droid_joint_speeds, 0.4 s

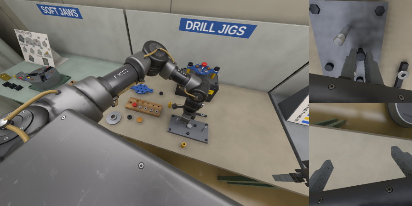R joints 113 72 -120 130 -79 0 115, 361 -441 170, 0 0 -100, -51 86 0, 110. L joints 88 -3 -115 87 -64 -1 88, 472 -2 49, 0 -1 -100, 100 -4 0, 17. Torso joints 774. Base. Head 27 54. Camera 115 33 661, 52 27 -81, 45 -89 0

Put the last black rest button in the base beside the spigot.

[0.00, 0.00, 0.00, 0.00, 0.00, 0.00, 0.00, 0.00, -0.04, -0.01, -0.02, -0.04, 0.02, -0.02, -0.02, 1.00, 0.000, 0.000, 0.000, 0.000, 0.00, 0.00]
